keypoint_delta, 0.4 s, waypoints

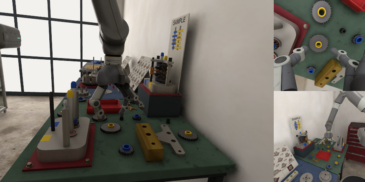R -73 232 558, 2 100 1, 78 -2 63, 63, tips 0 -44 176, 30 125 157, 0 42 178, -30 121 160. Base. Camera 300, 2 25 97, 100 -8 0

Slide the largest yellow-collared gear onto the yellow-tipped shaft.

R499533500497500497504500502t500500500i500500500m500500500r500504497 B500500500
